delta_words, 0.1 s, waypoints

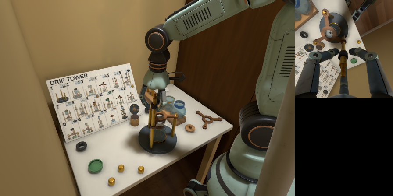R 44 400 540, 0 100 0, -46 0 -89, 31, tips 0 -23 146, 20 12 146, -20 12 147. Base. Camera 659, 2 56 83, 100 -4 0

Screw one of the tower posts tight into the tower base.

R up 1 cw 2 close 8t500504500i496497500m504497500 B500500500
